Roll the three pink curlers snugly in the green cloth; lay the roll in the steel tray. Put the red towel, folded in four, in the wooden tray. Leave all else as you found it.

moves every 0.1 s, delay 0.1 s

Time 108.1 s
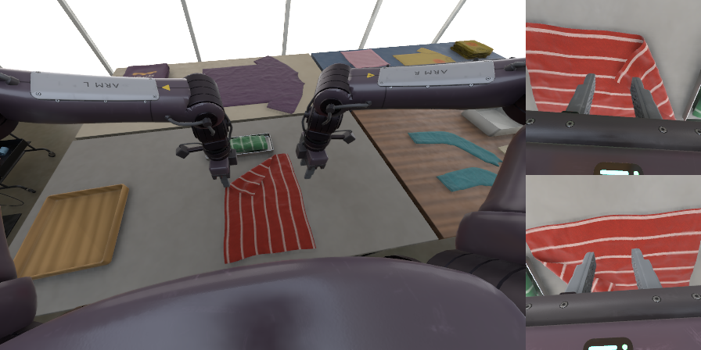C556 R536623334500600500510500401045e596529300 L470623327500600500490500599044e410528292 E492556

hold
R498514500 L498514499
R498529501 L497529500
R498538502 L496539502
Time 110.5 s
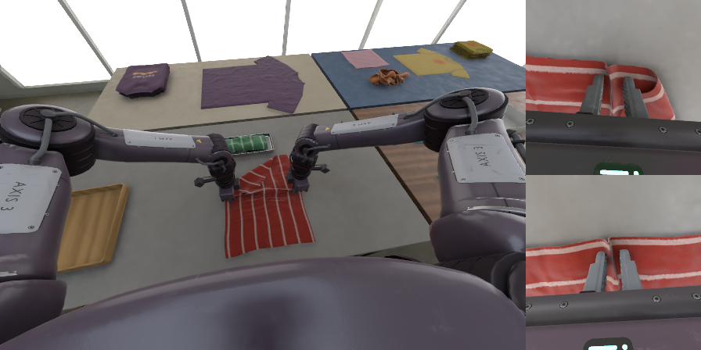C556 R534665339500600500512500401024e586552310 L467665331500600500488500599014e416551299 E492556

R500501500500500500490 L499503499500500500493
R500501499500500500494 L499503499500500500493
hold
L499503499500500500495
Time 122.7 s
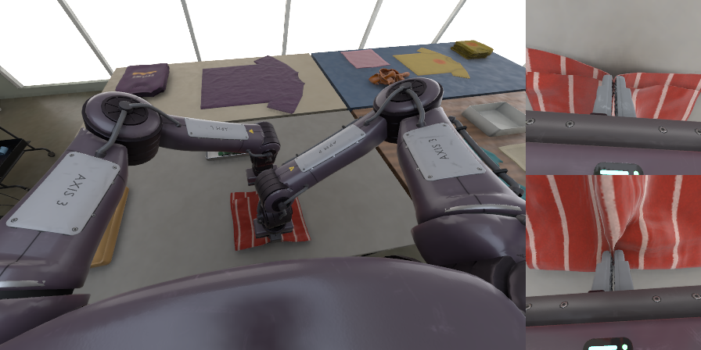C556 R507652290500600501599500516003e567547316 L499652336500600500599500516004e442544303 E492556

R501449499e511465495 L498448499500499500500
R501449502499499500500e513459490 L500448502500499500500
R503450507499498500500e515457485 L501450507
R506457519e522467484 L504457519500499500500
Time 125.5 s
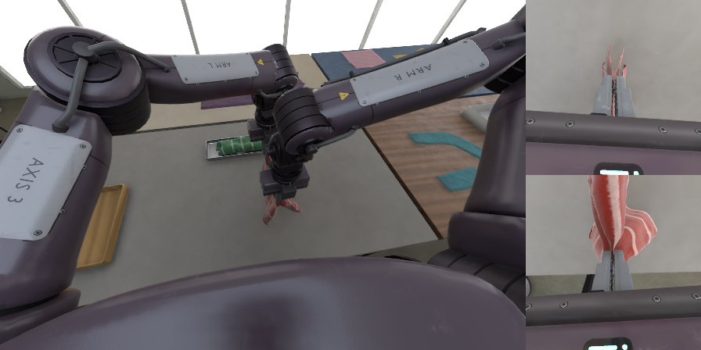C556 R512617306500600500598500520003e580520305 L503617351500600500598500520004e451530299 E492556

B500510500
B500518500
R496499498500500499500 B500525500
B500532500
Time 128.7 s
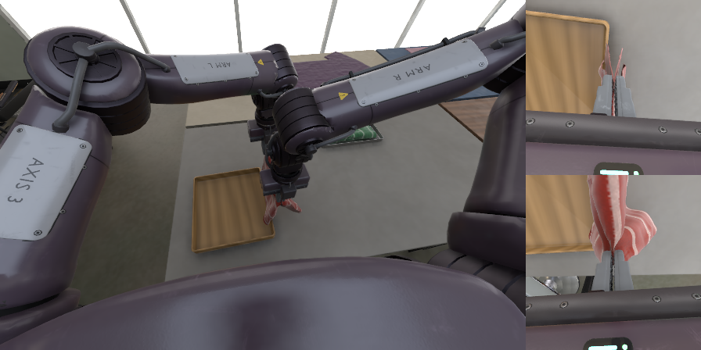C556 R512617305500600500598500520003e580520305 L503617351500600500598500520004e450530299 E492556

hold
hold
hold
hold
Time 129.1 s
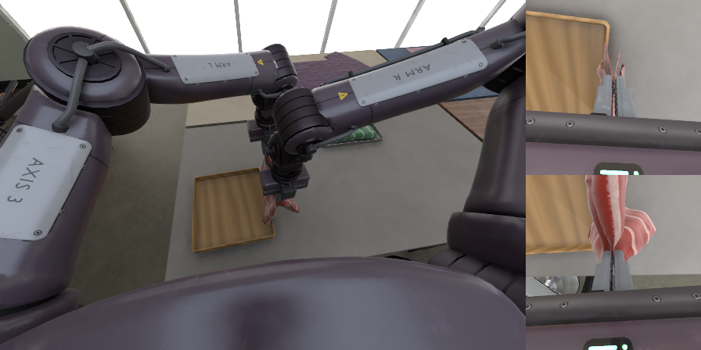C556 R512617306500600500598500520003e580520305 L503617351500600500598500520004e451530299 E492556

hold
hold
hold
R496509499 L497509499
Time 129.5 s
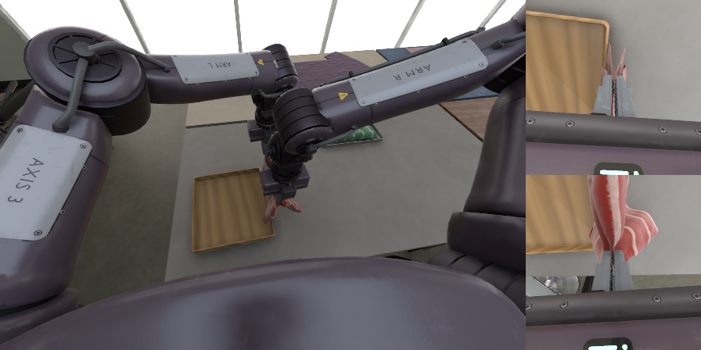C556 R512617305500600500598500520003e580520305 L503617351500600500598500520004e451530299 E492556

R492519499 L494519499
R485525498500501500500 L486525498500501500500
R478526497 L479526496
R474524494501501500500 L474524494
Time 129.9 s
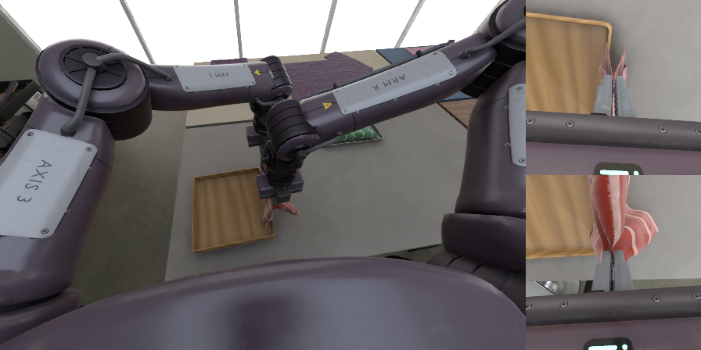C556 R507626305500600499598500519003e571526310 L499626351500600500598500519004e446534301 E492556

R472521493 L471521493500501500500
R471519492500501500500 L471519493
R471519493500501500500 L471519492
R471519493e465513504 L471518493
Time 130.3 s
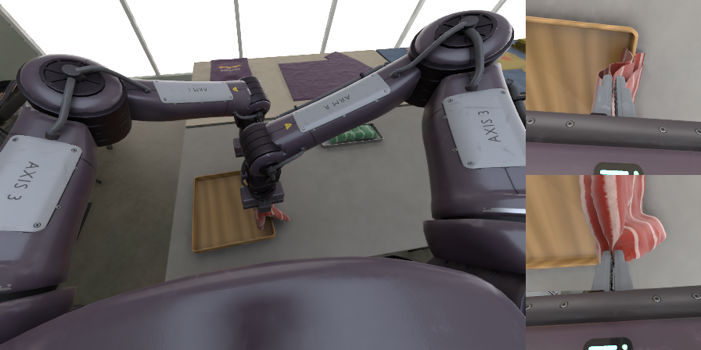C556 R496636303501600500598500518003e558533315 L487636348500600500598500518004e435538301 E492556

R471519493e466513502 L471519494
R471519493e468515501 L470519493
R471520494 L471519493
R472520494 L472519493
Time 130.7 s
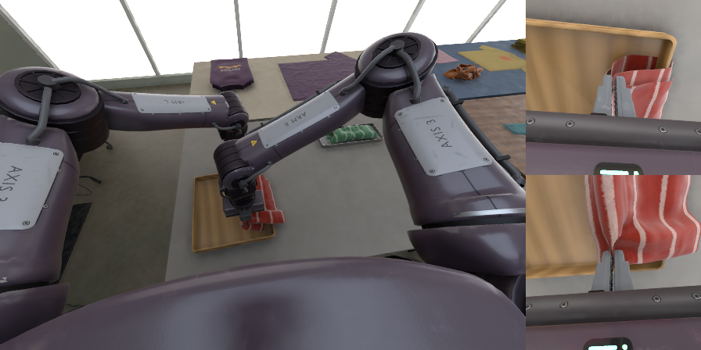C556 R483645301501600500598499518003e543539315 L474645346500600500598500519004e425541300 E492556

R472520493 L472520493
R472519493 L472520494
R473519493 L472520493
R475519494 L474519494
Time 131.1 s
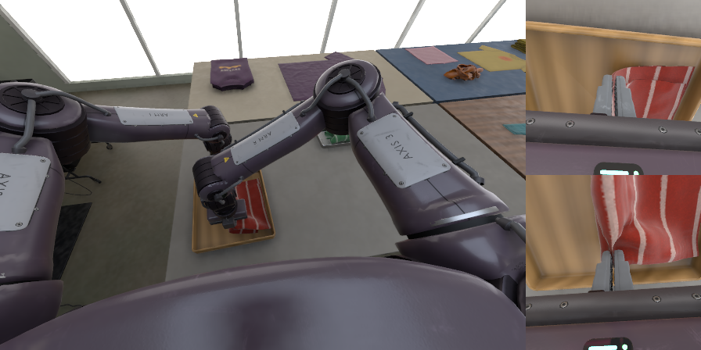C556 R470654298501600500598500518003e530547313 L462654344500600500598500518004e417545298 E492556

R477518495 L477517494e488507496
R482514496 L483513496e493504498
R488509496500500501519 L488509497500501500518
R493504498e494508497 L493504498
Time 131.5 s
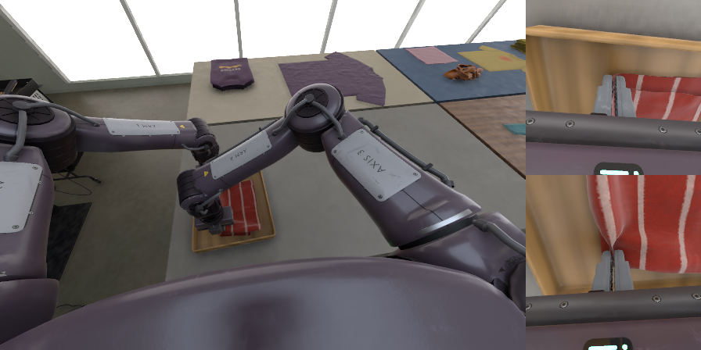C556 R461661297501600500598499518003e522552309 L453661342500600500598500518004e413547297 E492556

R497502498e497508499 L496501498
hold
L500499499
hold
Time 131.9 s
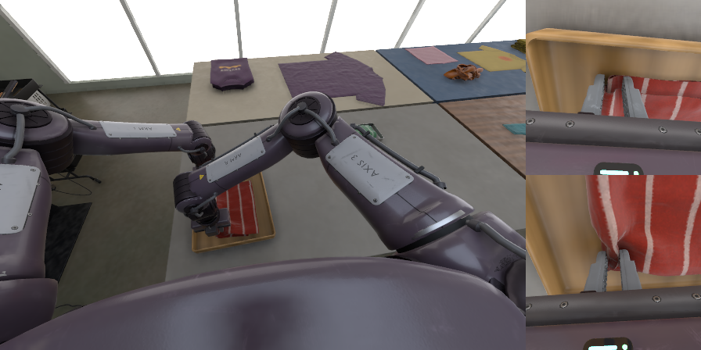C556 R459662296500600500598500518022e521553309 L451661342500600500598500518022e412547296 E492556

R501499499
hold
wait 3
R502499500 L502498499
hold
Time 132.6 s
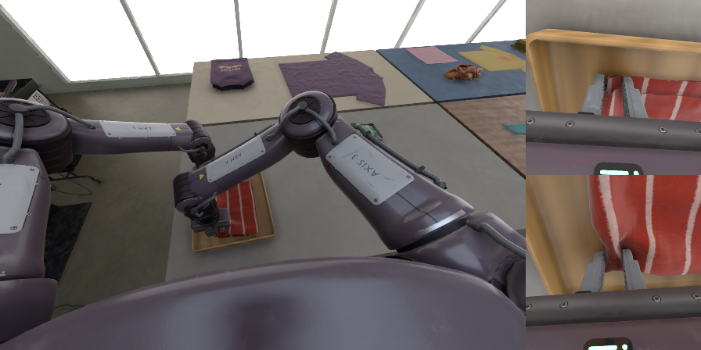C556 R459662296500600500598500518022e521553309 L451661342500600500598500518022e412547296 E492556

hold
hold
hold
R491492497 L491493497
R483483496 L483485495e482496491
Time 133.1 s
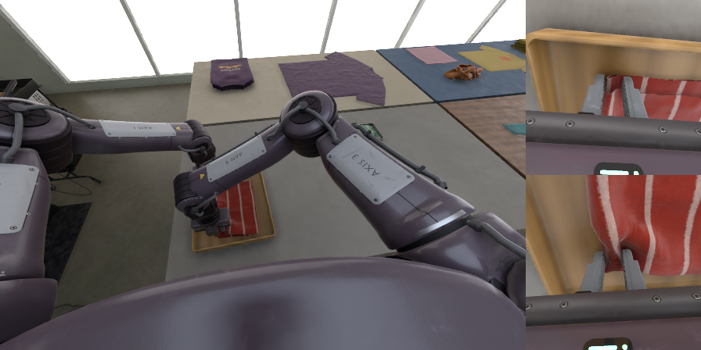C556 R458660296500600500598500518022e520553309 L449660341500600500598500517022e410546295 E492556

R486469496 L484471495e481490489
R498458498 L490461494500499500538
R520462504 L492458489
R538472510 L489461482
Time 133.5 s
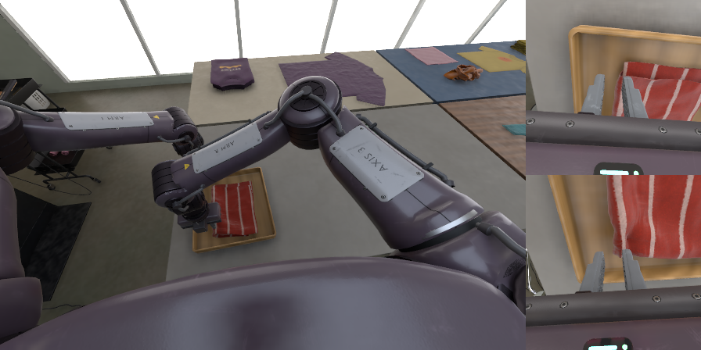C556 R458645297500600500598500518022e524545310 L444645339500600500598499518022e402539290 E492556

R546480513 L485465477
R547483513500500499538 L482467473
R546484512 L479469471
R546484512 L480470472
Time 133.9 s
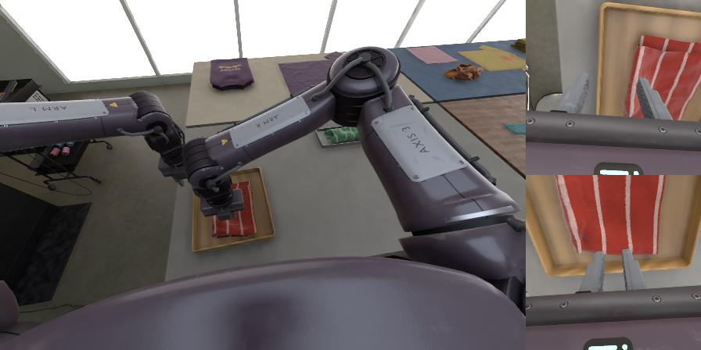C556 R477637302500600500598500518022e543538315 L435631328500600501598500518060e389531277 E492556

R547484513e547483501 L485475477
R548484513 L490482484
R548484513 L496491491
R548485513 L500497497
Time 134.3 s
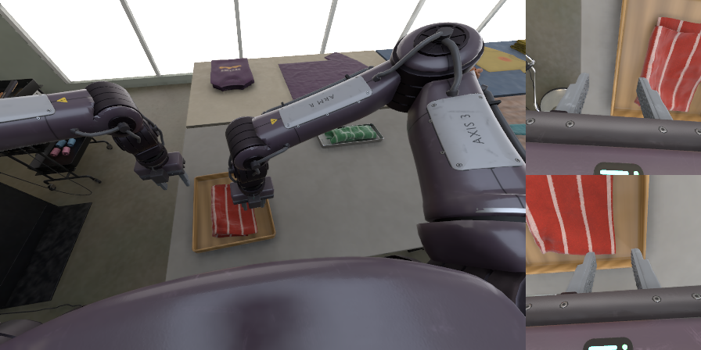C556 R498631308500600500598500518058e565532314 L430623321500600500598500518060e383529269 E492556

R547484513
R545484512
R536487509500500500500
R526491506
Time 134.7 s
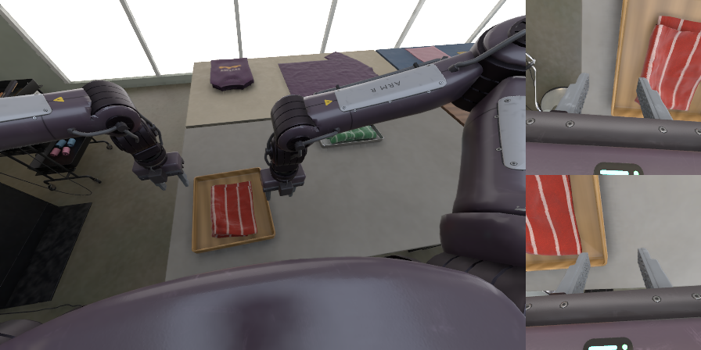C556 R516624313500600500598500518060e585529307 L430623321500600500598500518060e383529269 E492556

R514495503
hold
hold
hold
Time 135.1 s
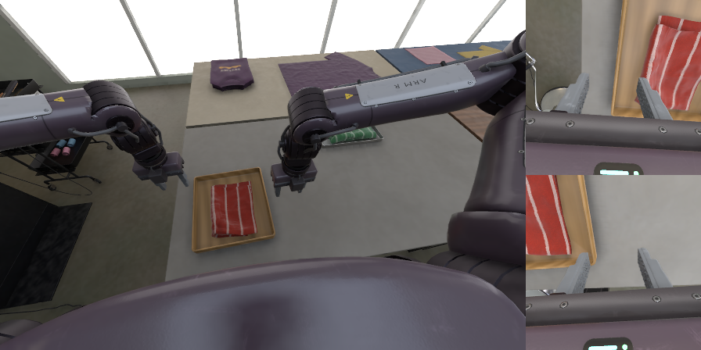C556 R520623314500600500598500518060e588529305 L430623321500600500598500518060e383529269 E492556

hold
hold
hold
hold
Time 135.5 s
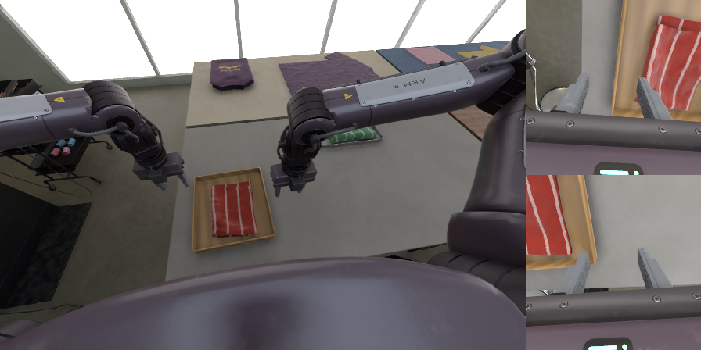C556 R519623314500600500598500518060e588529305 L430623321500600500598500518060e383529269 E492556

hold
hold
hold
hold
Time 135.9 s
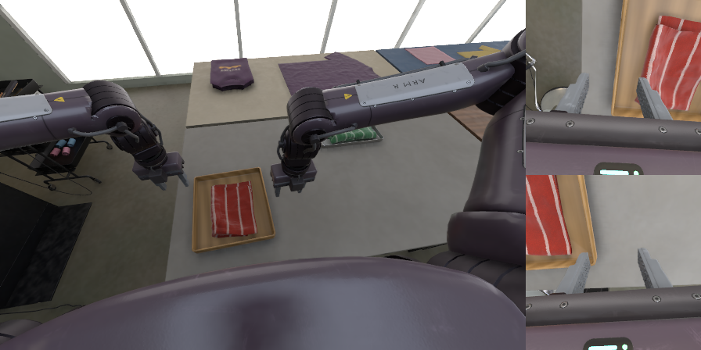C556 R519623314500600500598500518060e588529305 L430623321500600500598500518060e383529269 E492556

done
